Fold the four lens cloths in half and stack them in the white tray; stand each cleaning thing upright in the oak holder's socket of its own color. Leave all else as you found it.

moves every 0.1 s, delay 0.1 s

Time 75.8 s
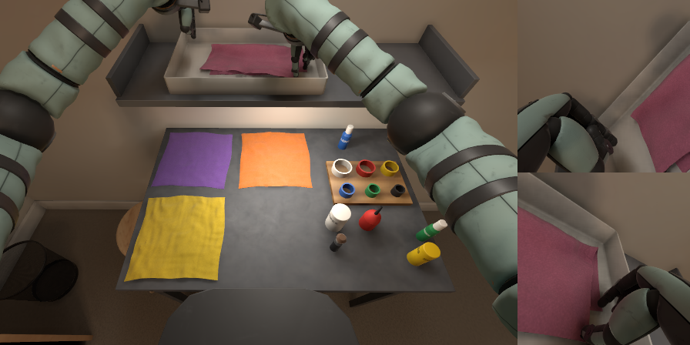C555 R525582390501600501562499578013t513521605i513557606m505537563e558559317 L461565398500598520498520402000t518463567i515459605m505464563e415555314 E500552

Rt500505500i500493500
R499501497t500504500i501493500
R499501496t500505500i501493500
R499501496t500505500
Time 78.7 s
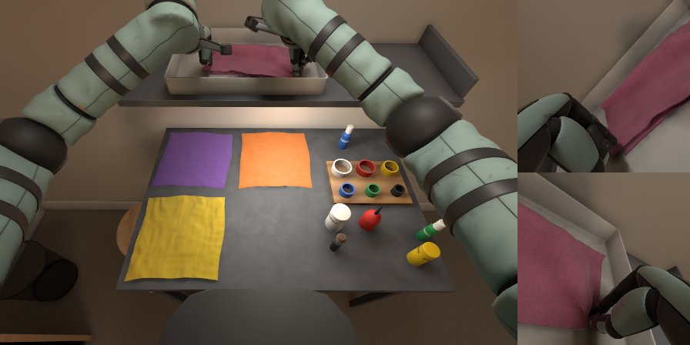C555 R524583389501600501562499578000t512533604i514542605m505537561e558560317 L470580390501597524499524403000t518463567i515459605m505464563e415565312 E500552

L502503499
L501500499
L501499499
hold
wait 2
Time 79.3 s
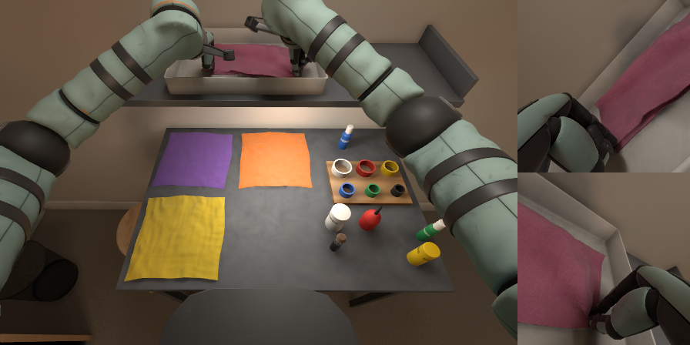C555 R524583389501600501562499578000t512533604i514543605m505537561e558560317 L471580390501597524499524403000t518463567i515459605m505464563e415566312 E500552

hold
L501499501
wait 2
L501498499
hold
L501499499
L500503498
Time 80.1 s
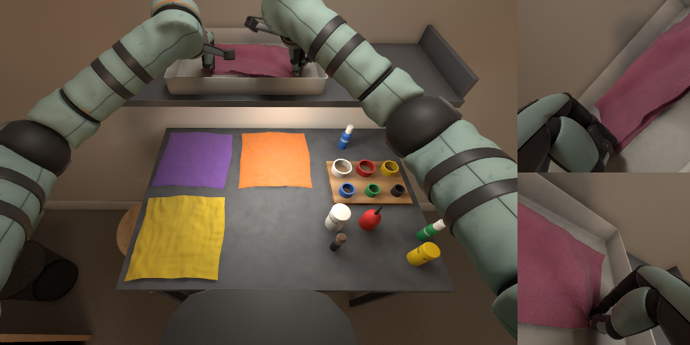C555 R524583389501600501562499578000t512533604i514543605m505537561e558560317 L471580391501597524499524403000t518463567i515459605m505464563e415566312 E500552

L500505498
L501503498
L501501499
L500501499
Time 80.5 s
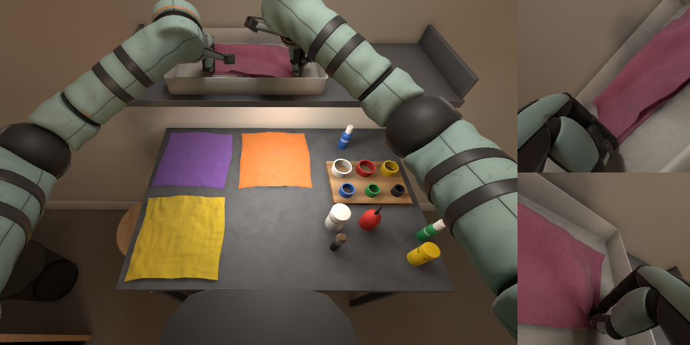C555 R524583389501600501562499578000t512533604i514543605m505537561e558560317 L471582390501597524499524403000t518463567i515459605m505464563e415567311 E500552

L500501499
hold
L501500499
hold
L500500499i499501500
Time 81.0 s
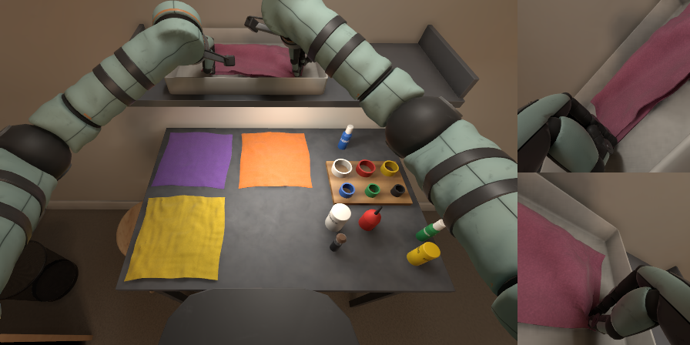C555 R524583389501600501562499578000t512533604i514543605m505537561e558560317 L471583390501597524499524403000t518463567i515459605m505464563e415568311 E500552

L499500500
L498500500
R500502499 L496500500
L495500500
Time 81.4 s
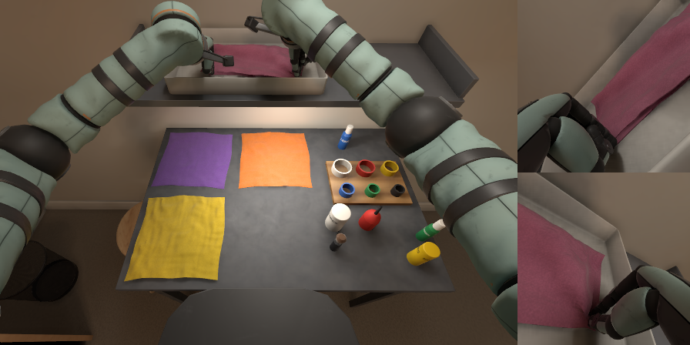C555 R524583389501600501562499578000t512533604i514543605m505537561e558560317 L469583390501597524499524403000t518463567i514460604m505464563e414568311 E500552

L495500500
L495500500
L495500499
L495500499
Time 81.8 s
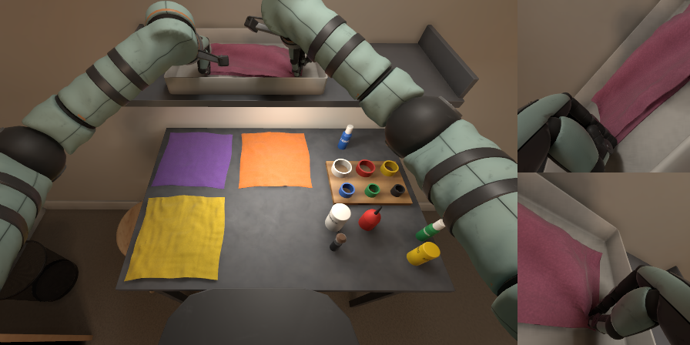C555 R524583389501600501562499578000t512533604i514543605m505537561e558560317 L467583390501597524499524403000t518463567i515460604m505464563e412568311 E500552

L495500500
L496500500
L497500500i499499500
hold
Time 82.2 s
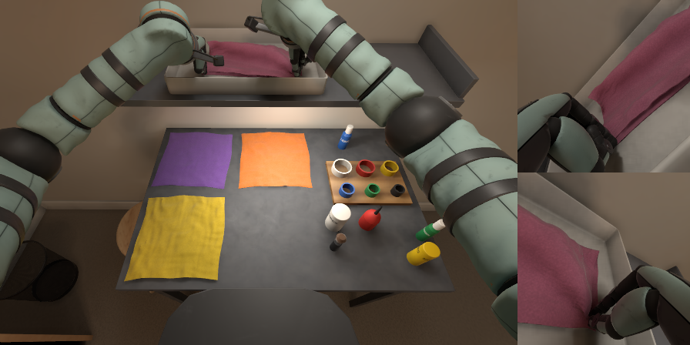C555 R524583389501600501562499578000t512533604i514542605m505537561e558560317 L465583391501597524499524403000t518463567i515461604m505464563e411568310 E500552

hold
Li499500500
Li500501500
hold
Li499498500
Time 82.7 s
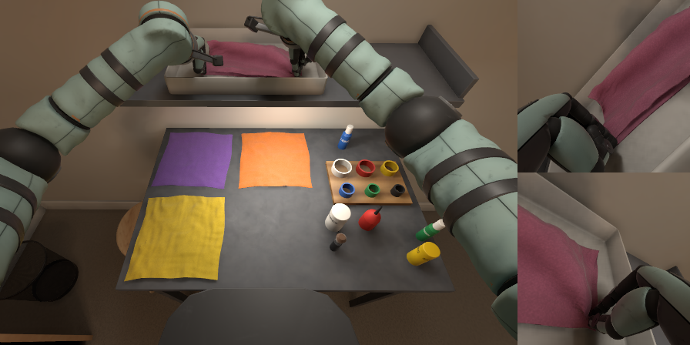C555 R524583389501600501562499578000t512533604i514542605m505537561e558560317 L465583391501597524499524403000t518463567i515461604m505464563e411568310 E500552

R500499499t501499500i500501500m500500501 L500498499
R500496499t501495500i499506500 L500494499
R500491499t501494500i499510500 L500489499
R501485498 L500485499i500499500
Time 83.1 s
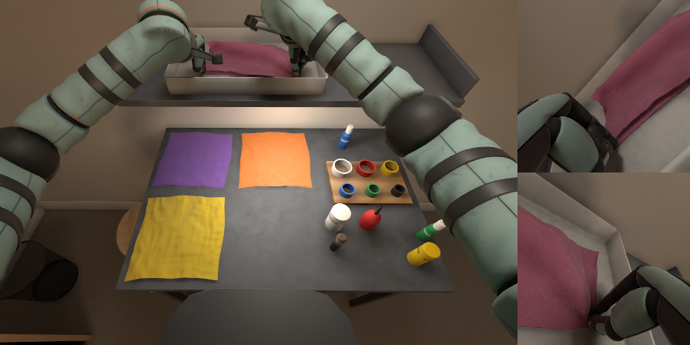C555 R524580388501600501562499578002t513528604i513549605m505537562e558559316 L465580390501597524499524403000t518463568i515462604m505464563e411567309 E500552

R501483497501500500500t500497500 L501483498
R500484497501499500500 L501483497
R500484497501497500500 L500484498i500497501
R499484497502495499500 L500484498
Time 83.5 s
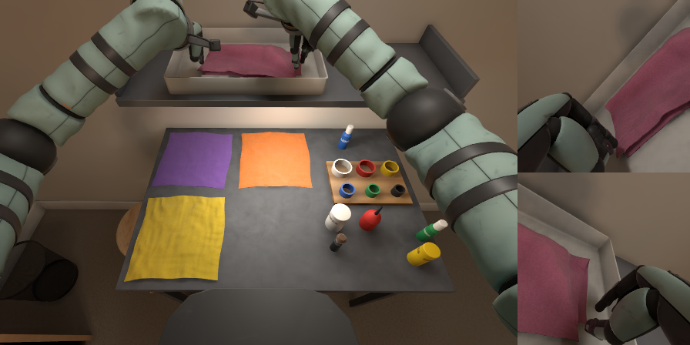C555 R523574388501600502560497580006t513527604i513552605m506537562e558557317 L465574390501597524499524403000t518463568i515462604m505464563e411563311 E500552

R499485498503492499500 L500484498
R498485497504490499500 L500485497i499499500
R498486496504488499500 L500486497
R498487496504487498500 L500486497
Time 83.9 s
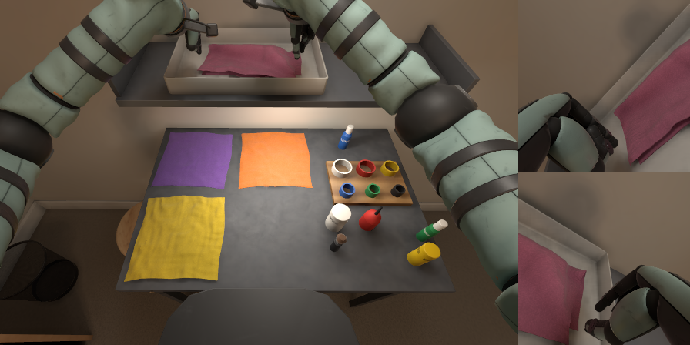C555 R522568388502600508545491589006t513527604i513552605m506537562e561556317 L465568389501597524499524403000t518464568i515463604m505464563e411560311 E500552

R497489497505487498500 L500488497i500499500
R497490497505487499500 L499490497
R497491497504486499500 L500491496501500500500i500499500
R498492497504486498500 L500491496i500499500
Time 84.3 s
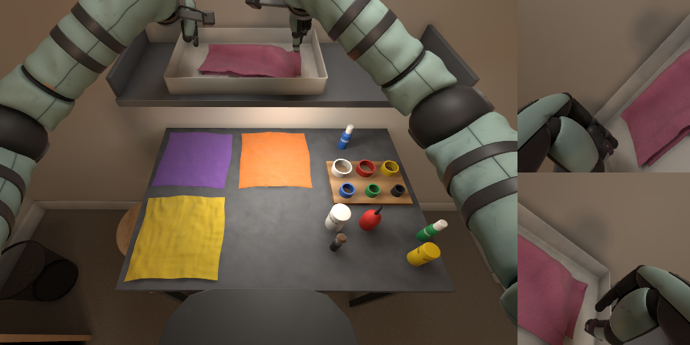C555 R521564387503599516526484595006t513527604i513552605m506537562e567556317 L464564388501597525499525403000t518464568i515463603m505464563e411558312 E500552

R498492497505487499500 L500491497
R498492497505487499500 L500492497i500499500
R498494497504488499500 L499493497
R498495497503491499500 L499494497t500499500
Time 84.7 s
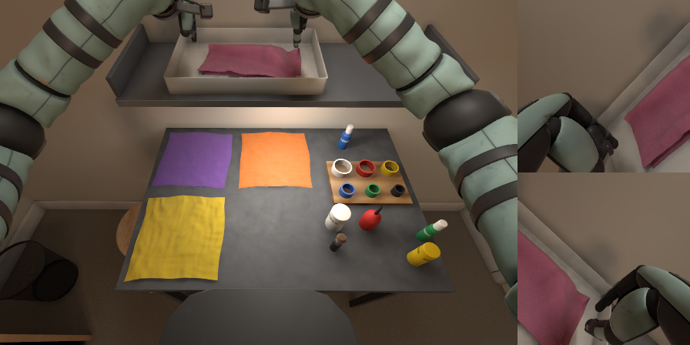C555 R520562387501597522509478597006t513527604i513552605m506537562e572557316 L464561388501597525499525403000t518464568i515463603m505464563e411557312 E500552

R498495498502493499500 L500495498
R499496498502495500500 L500496498
hold
hold
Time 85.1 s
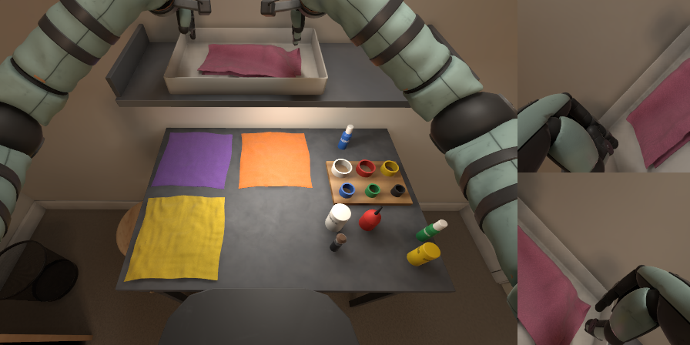C555 R519561387500597525502475597006t513527604i513552605m506537562e574558315 L464560388501597525499525403000t518464568i515463603m505464563e411556312 E500552

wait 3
R500499499 L500499498
hold
R500499499 L500498498
hold
hold
Li499495502
Lt500498504i499492503m500500503
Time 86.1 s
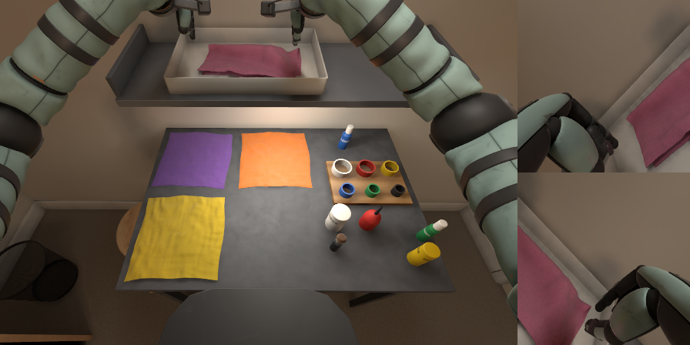C555 R519561387500597525502475597006t513527604i513552605m506537562e574558315 L464560387501597525499525403000t518464568i515463603m505464563e410556312 E500552

Lt498506524i498476505m499496518
Lt496527536i500461502m498477536
Lt496542530i503458498m499456537
Lt497541514m500456524
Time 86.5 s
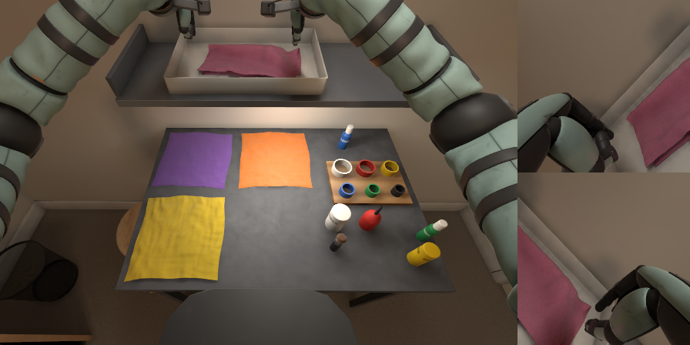C555 R519561387500597525502475597006t513527604i513552605m506537562e574558315 L464560387501597525499525403020t515475598i514433608m504453591e410556312 E500552

Lt499524502i502485497m500471508
Lt500511498i502494498m500486500
Lt500505498m500491499
Lt500503499
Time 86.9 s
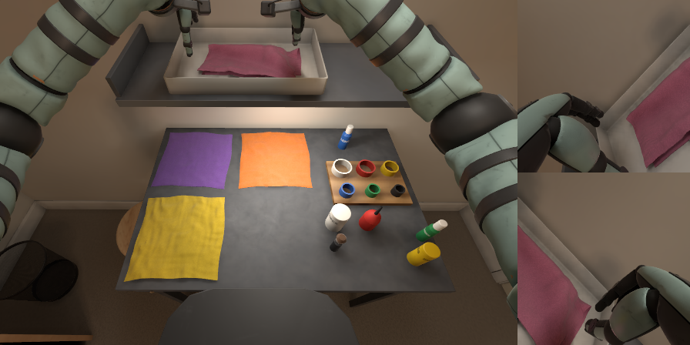C555 R519561387500597525502475597006t513527604i513552605m506537562e574558315 L464560387501597525499525403081t513508604i517412605m504415605e410556312 E500552

Lm500497500
Rt500498501i500503501m500500502 Li500497499
Rt500490502i500512502m499499510
Rt500477502i502525502m498511530
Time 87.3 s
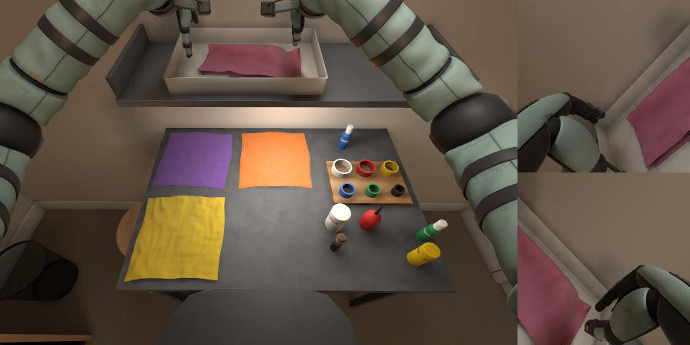C555 R519561387500597525502475597010t513524605i513556606m505536565e574558315 L464560387501597525499525403081t513510603i518413605m504410605e410556312 E500552

Rt500470499i502530498m497537539
Rt500472497i504524497m498546531
Rm500538514
Rm501523502
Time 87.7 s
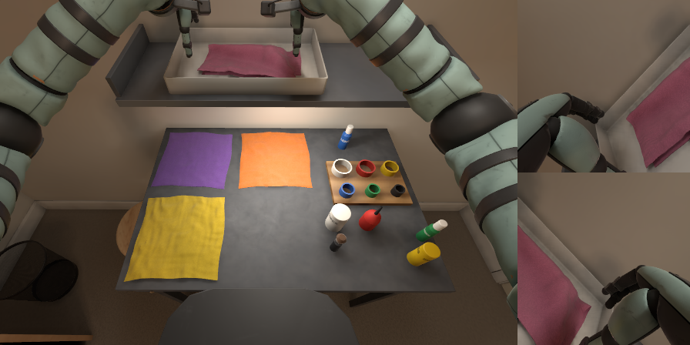C555 R519561387500597525502475597077t512492604i516585606m503578606e574558315 L464560387501597525499525403081t513510603i518412605m504410605e410556312 E500552

Rm501512499
Ri501503499m500506499
hold
hold
R498499489t500501500i500499500m500498500 L498499490t500496501i500502500m500501500
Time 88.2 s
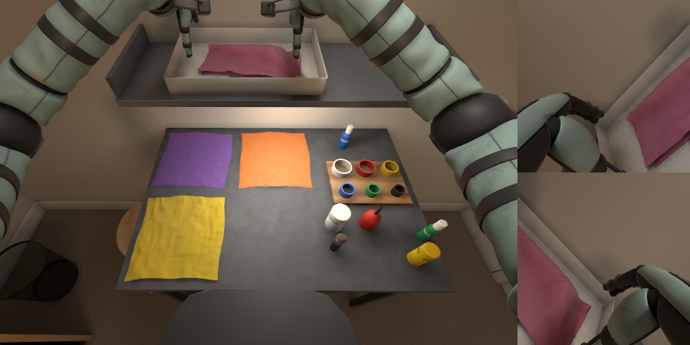C555 R519561387500597525502475597081t512489603i518588605m503589605e574558315 L464560387501597525499525403081t513510603i518412605m504410605e410556312 E500552

R495499479t500506501i500493500m500493500 L496499480t500490501i500507501m500507500
R491499468t500512501i500488500m500487500e503504499 L493499468i500512500m500512500
R487499459t500508501m500488500e502504499 L490500459m500512500
R485500455t500506500i500497499m500495500 L489501455t500494500m500505500
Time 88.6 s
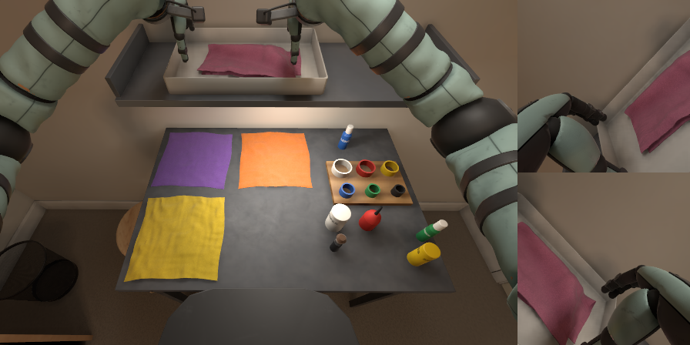C555 R515561374500597526502474597066t513499604i518576605m503578605e575560314 L461561375501597526499526403066t513501604i518425606m504421605e402558307 E500552

R484502455499500499500t500503500i500499500 L488502456i500499499m500504500
R484504456t500509500i500494500m500498500 L487504457t500495500i500501500m500502500
R482505457t500503500i500499500 L485506457t500491501i500506501m500504500
R480506459499499500500t500507500i500496500m500497500e497477505 L483508459t500499500i500501500m500501500
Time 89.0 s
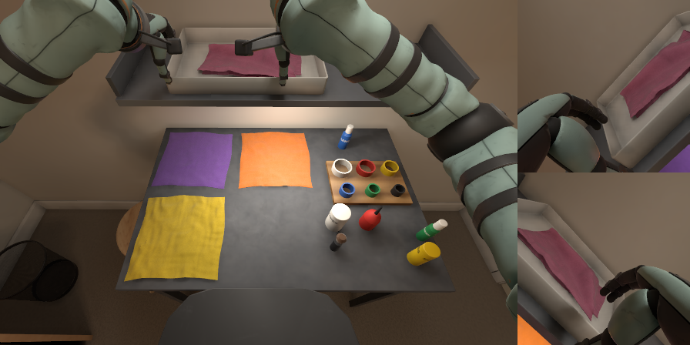C555 R507563355501597526501474597056t513505604i518572605m503576605e573561315 L454563356501597526499526403057t513495605i518426605m504425605e390558299 E500552

R478509461498499500500t500499500i500502500m500499500e498461506 L481511462498500501500
R477517465497500500500e490469505 L480517466497500501500
R477523470497501500500e484479504 L480524470497500500500
R478529475496500500500e481493503 L480530475497500500500t500501500
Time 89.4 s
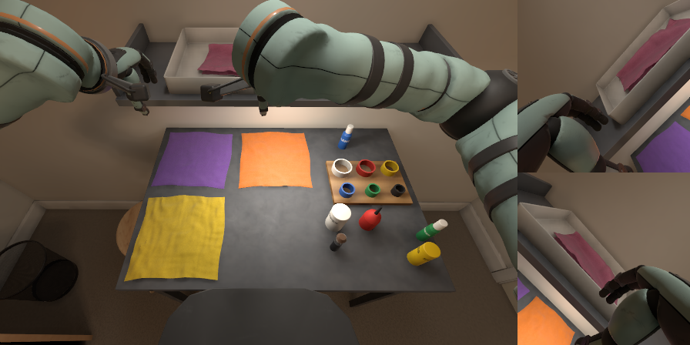C555 R497571341501597524501476597057t513505604i518574605m503574605e569548317 L445571342500597524498524403058t513496604i518426605m504425605e378560286 E500552

R479533479496500500500 L481533479496500500500
R481536482496500500500 L482536483496500500500
R482536484496500501500 L483537484496500501500
R483537485496500501500e480528497 L484537485496500501500
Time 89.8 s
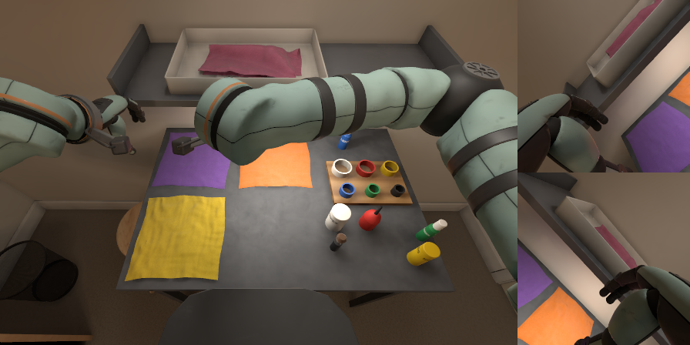C555 R488588333501598518501482598057t513504604i518574605m503574605e561553318 L437588334500598518498518402058t513496604i518426605m504425605e372566270 E500552

R484538485496500500500e482531496 L485537486496500500500
R484538486497500500500 L485538486497500500500
R484538487497500501500 L485538487497499500500
R484539487496499501500 L486538487496499500500
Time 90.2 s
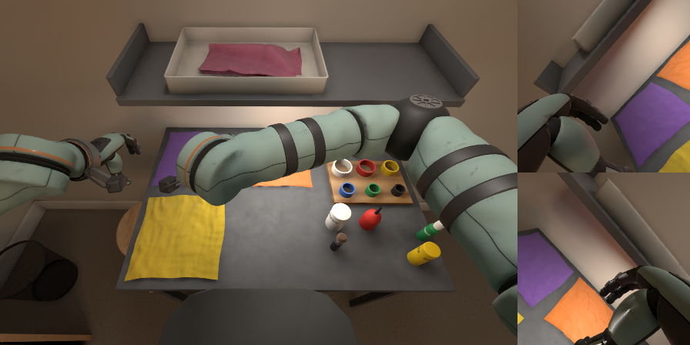C555 R481603328501599514502486599057t513504604i518574605m503574605e552565316 L431603328500599514498514401058t513496604i518426605m504425605e368571256 E500552

R485539487497499500500 L487539487496500501500
R486539487497500500500e486531486 L487539487497500501500
R486539487496500501500e487531484 L487539486497500500500
R486539487497499501500e486523486 L487539486497500500500
